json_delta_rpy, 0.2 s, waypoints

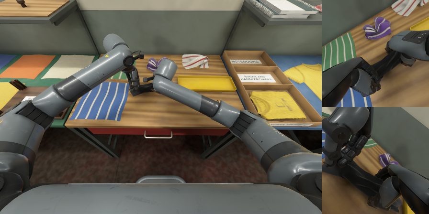R 620 18 798, 0 2 -100, 98 19 0, 40, tips 16 18 124, 26 76 125, 6 75 125, -15 70 121. L 574 126 844, -45 -15 -88, -89 -6 46, 3, tips 17 -37 123, 24 -57 124, 6 -57 124, -14 -57 121. Base. Head 0 55. Camera 122 0 1304, 57 0 -82, 0 -100 0

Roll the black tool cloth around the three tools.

{"right": {"position": {"x": 0.2, "y": -0.1, "z": -0.5}, "grip": 0.26, "thumb": {"thumb_x": 2.6, "thumb_y": 26.0, "thumb_z": -6.2}, "index": {"index_x": -1.0, "index_y": -14.8, "index_z": -2.9}, "middle": {"middle_x": 0.0, "middle_y": -7.9, "middle_z": -2.1}, "ring": {"ring_x": -0.1, "ring_y": -3.2, "ring_z": -0.7}}, "left": {"position": {"x": 0.1, "y": 0.0, "z": -0.1}, "grip": 0.03, "thumb": {"thumb_x": -0.1, "thumb_y": 0.3, "thumb_z": 0.1}, "index": {"index_x": -0.2, "index_y": -0.1, "index_z": 0.0}, "middle": {"middle_x": 0.0, "middle_y": -0.1, "middle_z": 0.0}, "ring": {"ring_x": -0.3, "ring_y": 0.1, "ring_z": 0.0}}, "base": {"forward": -0.1, "left": 0.0, "turn_left": 0.0}}
